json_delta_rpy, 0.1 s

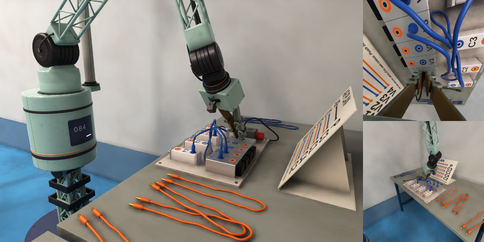R 806 180 886, 18 54 -82, -95 31 -1, 11. Base. Camera 1077 -735 1208, -48 83 -29, 87 50 0

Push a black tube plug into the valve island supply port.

{"arm": {"position": {"x": -0.1, "y": -0.6, "z": 4.4}, "rotation": {"roll": 0.1, "pitch": 0.2, "yaw": -0.4}, "grip": 0.14}}
